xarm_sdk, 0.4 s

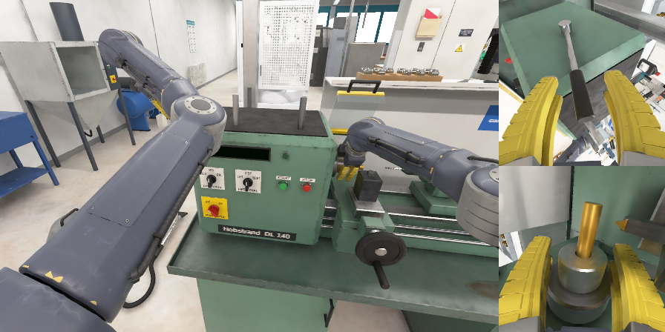R 933 -48 301, 62 12 -78, -76 -15 -63, 81. L 740 497 511, 55 -28 -79, 84 16 52, 62. Camera 105 31 719, 82 30 -49, 34 -94 0
right.set_servo_cartesian([932.6, -48.4, 300.9, -141.1, 0.0, -79.0])
right.set_gripper_position(623)
left.set_servo_cartesian([739.6, 497.0, 511.2, 146.4, 18.6, 88.6])
left.set_gripper_position(475)

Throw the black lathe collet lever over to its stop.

right.set_servo_cartesian([932.0, -47.7, 299.6, -143.2, -0.1, -79.3])
right.set_gripper_position(392)
left.set_servo_cartesian([739.7, 497.0, 511.3, 146.4, 18.6, 88.6])
left.set_gripper_position(467)
